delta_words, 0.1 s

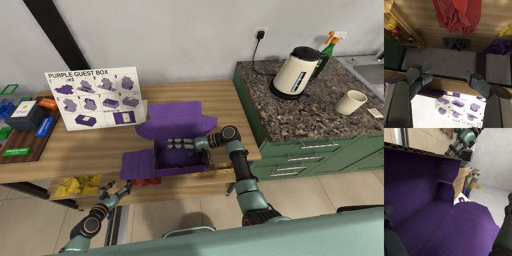R -60 635 342, -91 42 -3, -41 -89 -22, 126, tips 0 -99 127, 12 102 129, -12 102 129. L -332 768 242, 8 55 83, -99 10 3, 56, tips 0 37 145, 12 -36 147, -12 -36 147. Base. Head -7 54. Camera 1532, 0 81 59, 100 0 0

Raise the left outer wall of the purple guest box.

R right 1 down 9 near 1 tipnear 1 tipleft 1t500485485i500500500m500500500 L left 5 up 22 away 14 tipnear 2 cw 1 tipright 1 open 1t500500501i500499500m500500500 B500500500
